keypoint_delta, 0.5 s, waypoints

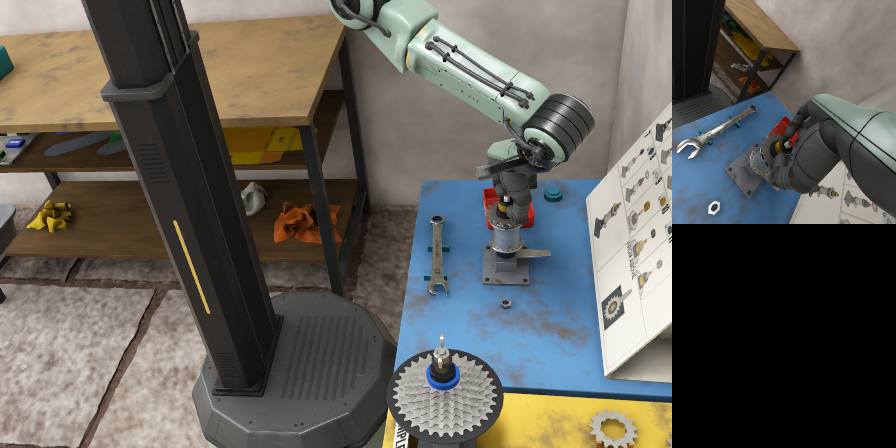R 183 728 905, 0 100 4, -14 -4 99, 17, tips 22 31 129, 23 82 130, 8 52 89, -13 48 79. Base. Camera 1679, -9 62 78, 99 14 0

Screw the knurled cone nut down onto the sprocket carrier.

R500500499496500505505500495t500502499i500495499m500500500r500500500 B500500500
